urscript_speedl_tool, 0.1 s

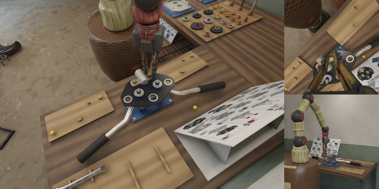R 2 430 419, 0 100 0, 98 0 -22, 16. Camera 1422, -6 82 57, 100 7 0

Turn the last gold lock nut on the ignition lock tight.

speedl(in_tool([0.000, 0.000, 0.000, 0.00, 0.00, 0.44]), a=5)
rq_move(239)
